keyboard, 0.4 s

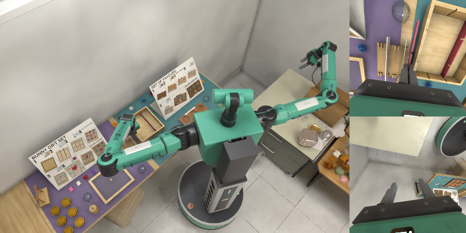R 874 1348 1289, -42 89 18, -40 0 -92, 62. L -322 1535 831, -1 100 2, 76 0 65, 2. Base. Camera 1630, -2 84 54, 100 2 0

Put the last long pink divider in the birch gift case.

R> w1 L> d28 f3 w84 i1 e1 j1 x2
